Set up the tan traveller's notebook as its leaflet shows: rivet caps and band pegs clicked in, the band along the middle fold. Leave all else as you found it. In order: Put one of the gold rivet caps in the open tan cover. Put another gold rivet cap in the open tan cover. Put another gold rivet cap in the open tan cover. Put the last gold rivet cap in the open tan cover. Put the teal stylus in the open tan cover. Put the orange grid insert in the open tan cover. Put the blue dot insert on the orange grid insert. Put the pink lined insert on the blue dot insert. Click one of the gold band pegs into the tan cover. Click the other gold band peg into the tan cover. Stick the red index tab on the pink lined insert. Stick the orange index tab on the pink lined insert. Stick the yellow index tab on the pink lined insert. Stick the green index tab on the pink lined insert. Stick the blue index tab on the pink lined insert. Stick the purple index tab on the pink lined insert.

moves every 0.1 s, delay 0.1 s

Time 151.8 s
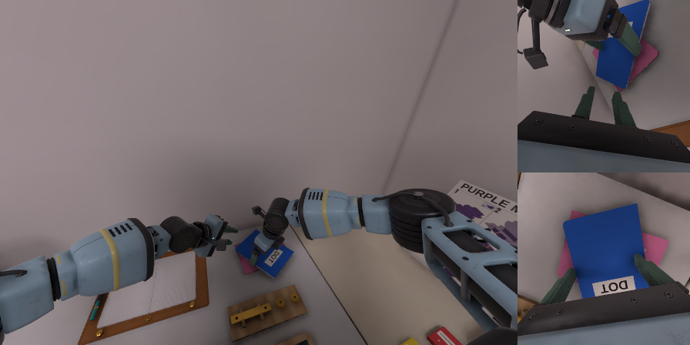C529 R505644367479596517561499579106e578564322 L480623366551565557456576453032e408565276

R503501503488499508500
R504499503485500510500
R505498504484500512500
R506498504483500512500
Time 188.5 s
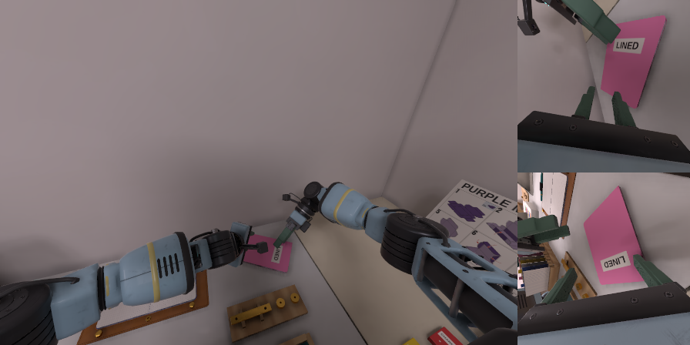C529 R519636368439570463530564571102e576576319 L496626366529564571475576441032e420572278

L504512512
L503508509
R499503499499500501500 L501504504
hold
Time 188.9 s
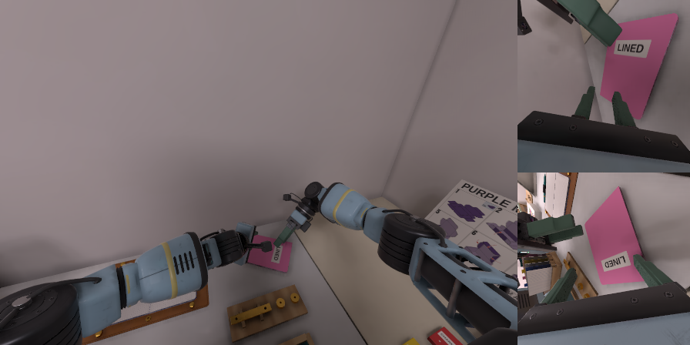C529 R519636369438569462530564571102e575576319 L498630370529564571475577441032e427575280

hold
hold
R500500500500500500500
hold
hold
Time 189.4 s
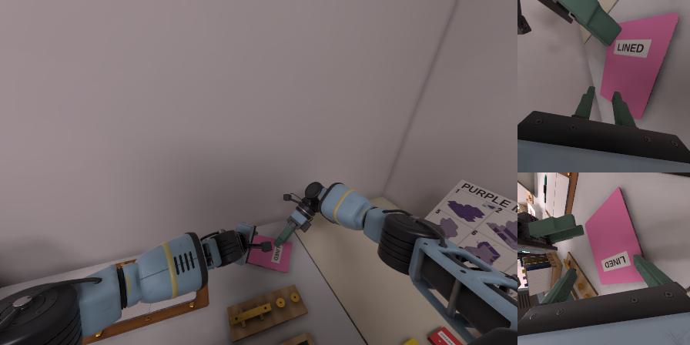C529 R519636368439570463530564571103e576576319 L498630370529564571475577441032e427575279

hold
R500500500
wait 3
R500501500500500500507
hold
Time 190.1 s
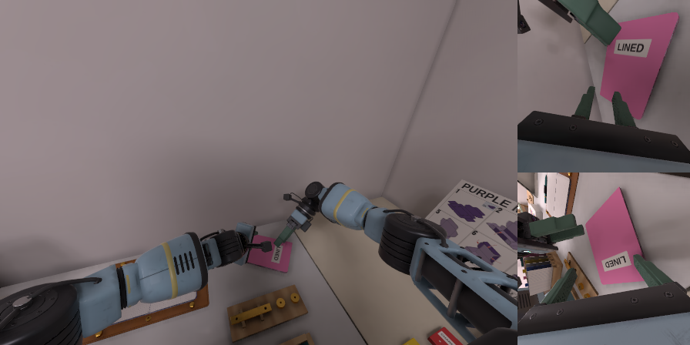C529 R519636368438569463530564571103e576576319 L498630370529564571475577441032e427575279

hold
hold
R501501500 L500500499
R500497499499500500500 L496491489
R498493499500500499500 L490481479500501500500
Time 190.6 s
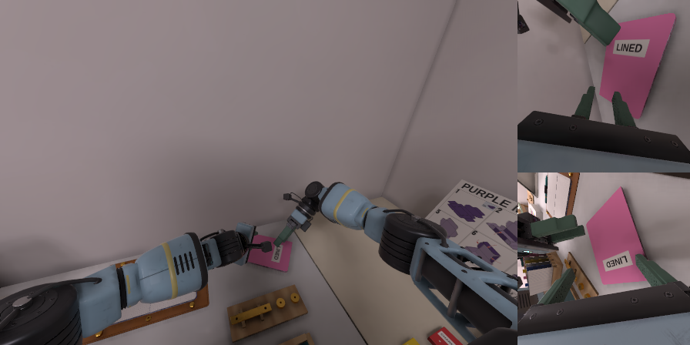C529 R519635368438569462529564571110e576576319 L498630369530564571475576441032e424574279

R489492499507499495500 L484482479499509500500
R481495500516497491500 L479489484498517500500
R478499502518496490500 L478493488498520500500
R479502505517496491500 L479494490499519500500
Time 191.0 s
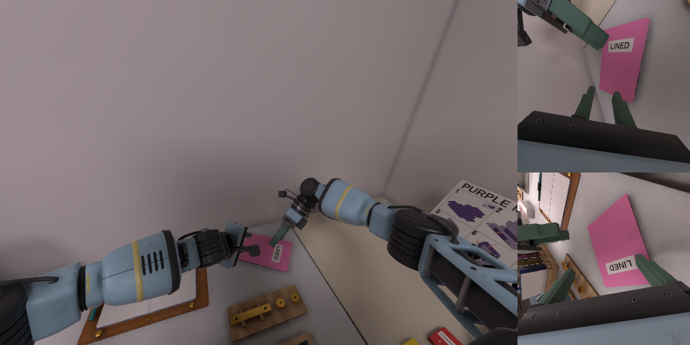C529 R513633369446580472532550580110e581572319 L490623361540566564465575445032e410566276

R479505506515496491500 L481494491500517500500e479483493
R480505506514496491500 L482495492501515499500e481496491
R481506505513497491500 L484495492501514499500e482506489
R479507505513497491500 L486496493501513499500e485514489
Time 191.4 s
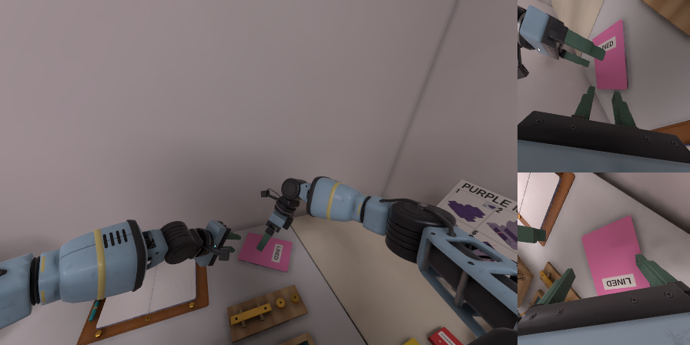C529 R504635371460591489532525591110e575568321 L482621357555565552452576456032e401562272

R472512506515495488500 L493499495e492512493
R470511506515495488500
R482506503509497493500
L500501500
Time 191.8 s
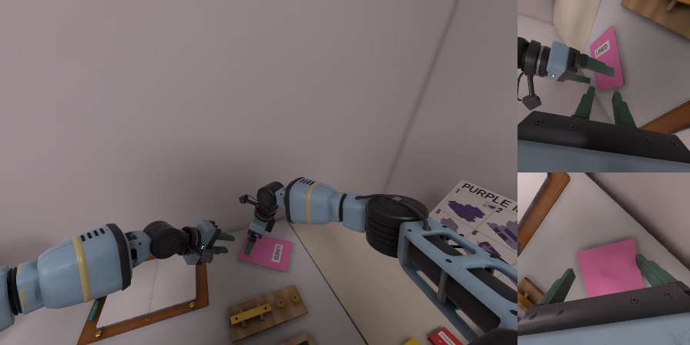C529 R494638373474596505529503596110e565567322 L480620355561564547449577461032e399565270

R501500500501500500500
R501500500
hold
hold
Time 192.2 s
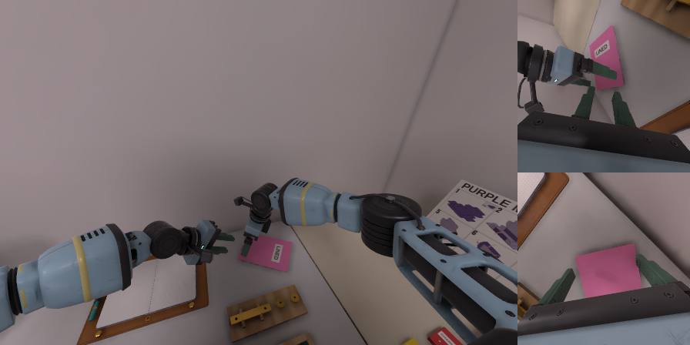C529 R493639374475597508528499596110e564567322 L479620355561564547449577461032e399565270

hold
R501508501 L506499501
R501516502 L510498503
R500517502 L507498502
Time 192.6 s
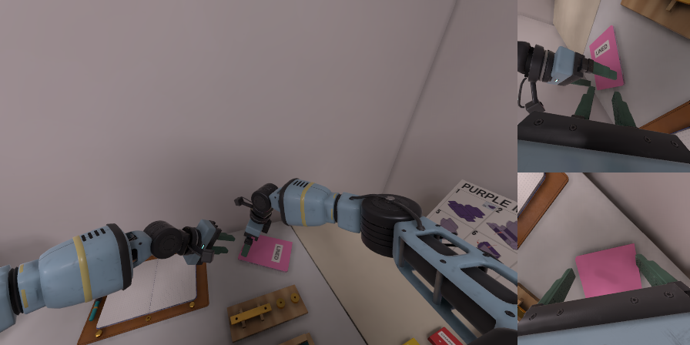C529 R493640374475597508528499596110e564567322 L480620355561564547449577461032e400565271

R500513502e494504499 L502499501
R500511501
R500509500500499500500
R501509500
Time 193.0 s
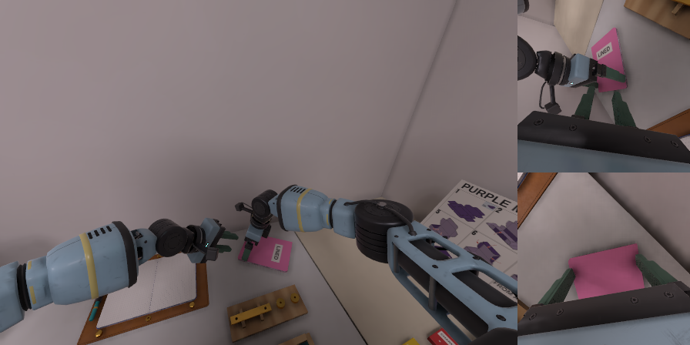C529 R493646375475597508528500596110e561570322 L482619356561564547449577461032e401565272

hold
hold
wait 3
L500500502
L499500503
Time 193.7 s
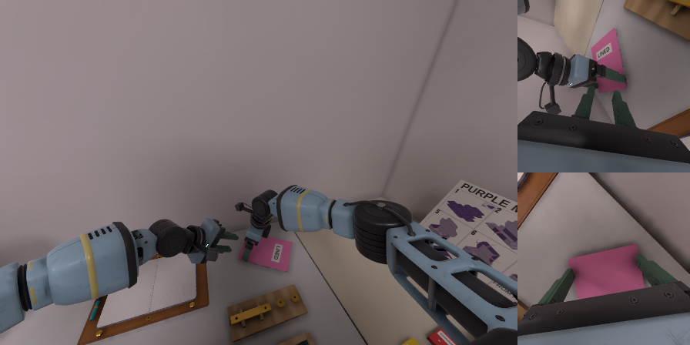C529 R493646375475596508528500596110e561570322 L482619356561564547449577461032e401565272

hold
hold
hold
R501509500499503499500
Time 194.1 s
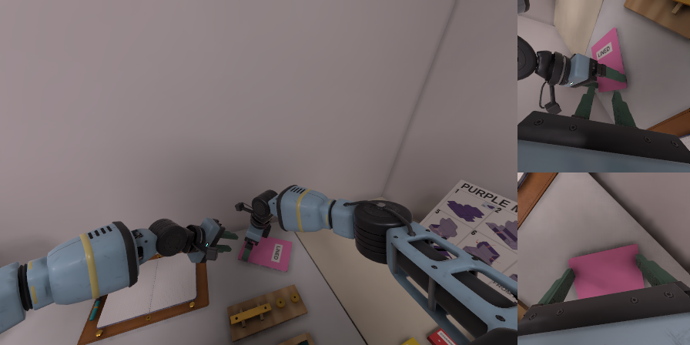C529 R493646375475596508528500596110e561570322 L482619357561564547449577461032e401565272

R502509501499506499500
R503510502500510500500 L500500501
R505510503500514500500
R506510503499516499500
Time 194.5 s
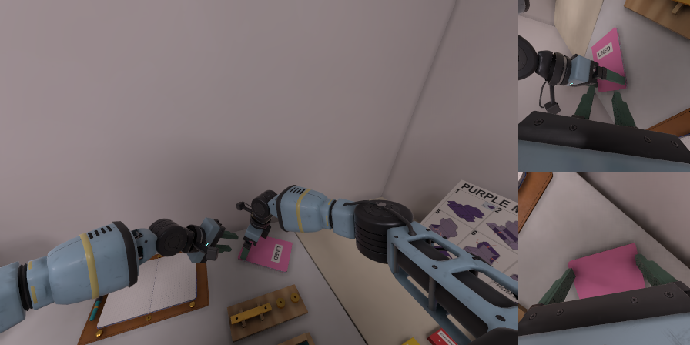C529 R493646376475596510537500593110e561570322 L482619357561564547449577461032e401565272

R507510503499517499500
R507510502499517499500
R508510502499517499500
R509510501499517499500e502499500
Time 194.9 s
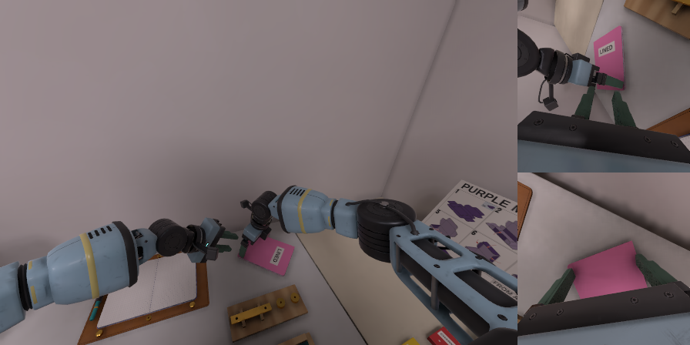C529 R495646377479596517560499580110e563569322 L482619357561564547449577461032e401565272

R509510501498517499500e502499500
R509510502498517499500e502501499
R509510501499516500500e502502500
R508510500499511500500
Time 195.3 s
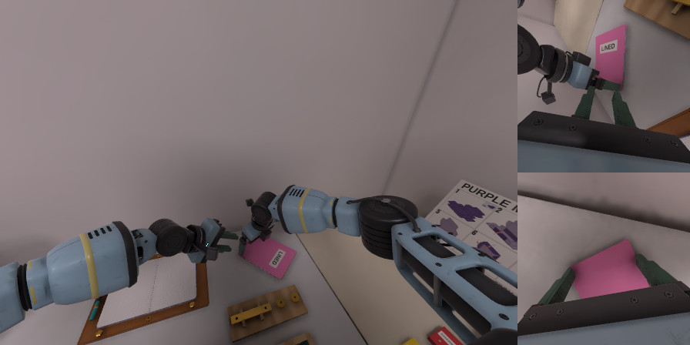C529 R497646378483596521576499565110e564567322 L482619356561564547449577461032e401565272

hold
hold
hold
R502504499499501499500 L500505506500493500500
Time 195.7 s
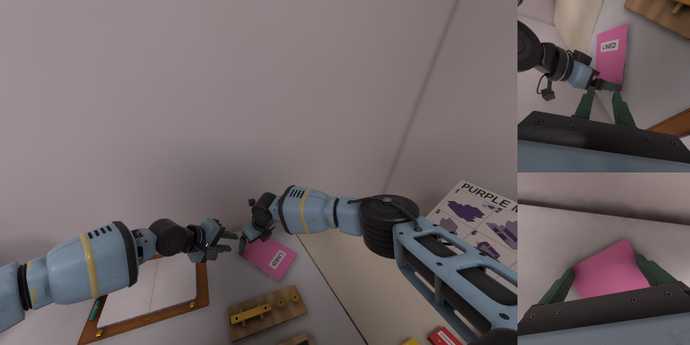C529 R497646378483596522578499562110e564567322 L482619357561564547449577461032e401565272

R502499498500499500500 L499509510500486500500e507490506
R510498487500493500500 L500509510500484500500e508499505
R519497476499487500500 L500508509500484500500
R523498471499484499500 L500505505500489500500
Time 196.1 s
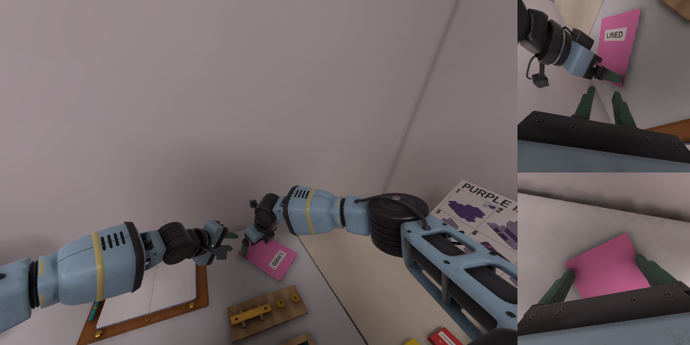C529 R500645373482596520573499568110e568566322 L482622360550564558458577451032e404563273

R521499473499485499500
R513500483499491500500
R505502494499497500500
R500508500
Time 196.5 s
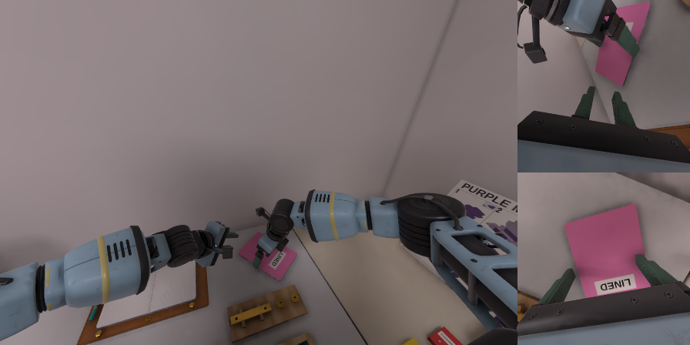C529 R508644365479596516560499580110e581565320 L482623361546564561461577449032e404566274

R499513500
R500510500
R501510499
hold
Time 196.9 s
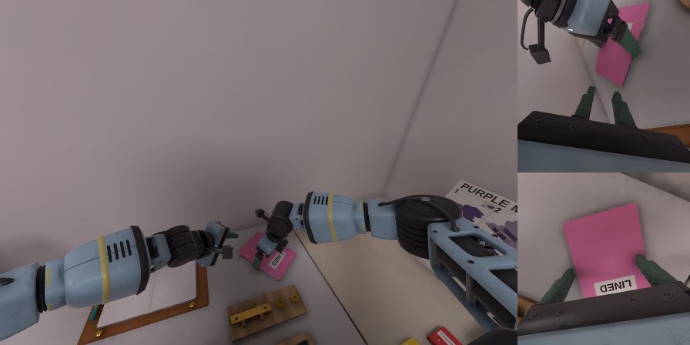C529 R507646366480596518561498580109e581566321 L481623361546564561461577449032e404566274

hold
hold
hold
R501509499497499501494
R502509500
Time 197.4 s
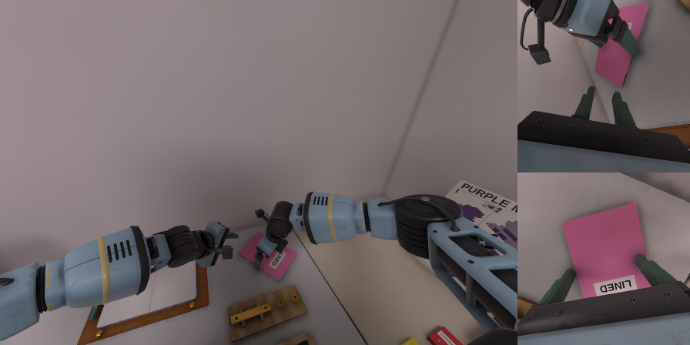C529 R507646365481596518560497580109e581566321 L482623361546564561461577449032e405566274

hold
hold
R501509499497500502500
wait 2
R502507500495500503500
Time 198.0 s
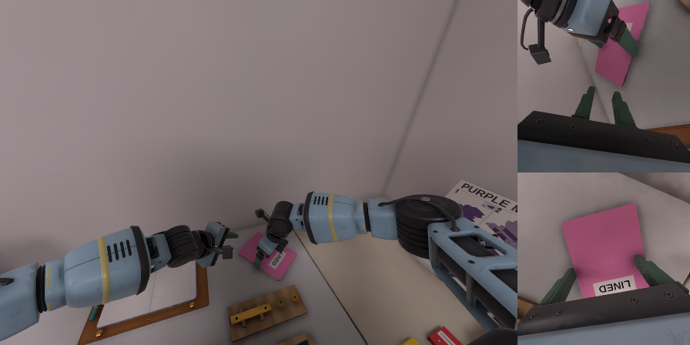C529 R508646366481596518560497580106e581566321 L482623361546564561461577449032e405566274

R503505502492500505500
R504503503489500507500
R504501504487500509500e503506498
R505500504485500511500e502507498
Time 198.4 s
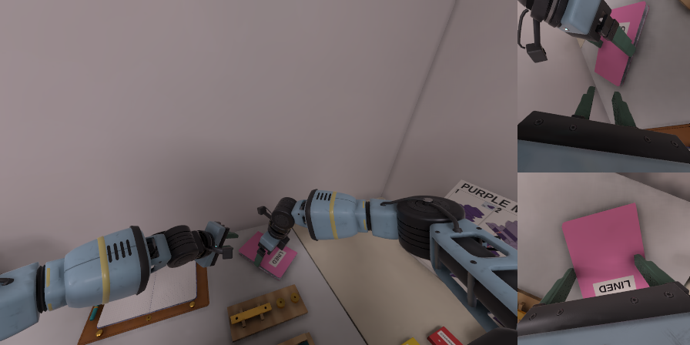C529 R508645366476596511560506580106e582567321 L482623361546564561461577449032e405566274

R505499505484500511500
R504503503489500507500
R503507500
hold
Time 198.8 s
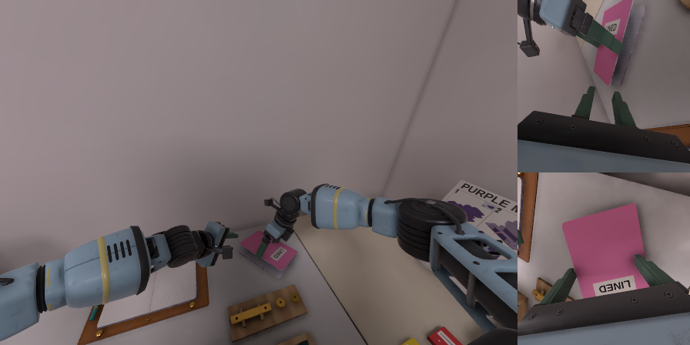C529 R509641368464593495558526577105e582568320 L481623361546564561461577449032e405566274

hold
R504505501491500506500 L500501502
R505500503485500510500 L502501503
R506500504484500511500 L514501506
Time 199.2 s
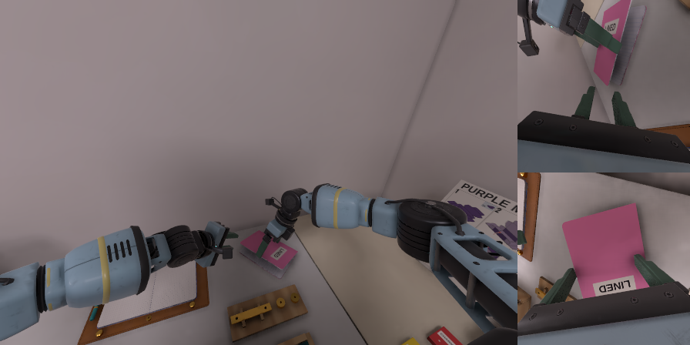C529 R509640368461592492557531576105e582569320 L481623361546564561461577449032e405566274

R506500505484500511500 L528501509
R506500506484500511500 L535501510
R506501506485500511500 L534502511
R505505503491500507500 L524507513
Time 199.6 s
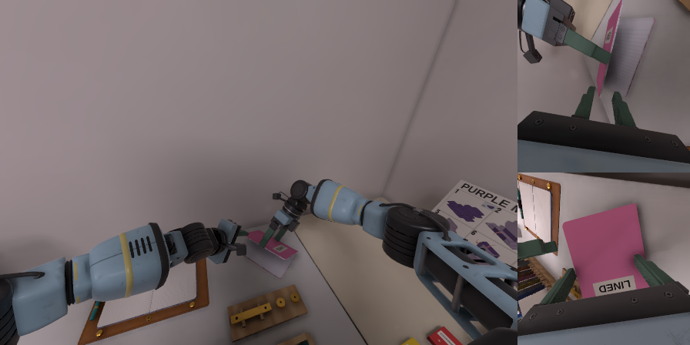C529 R511636370447580472550556566105e575573320 L492623364546564561461577449032e413567278

R503508501 L514512514
L508513513
L506510510
L503506506
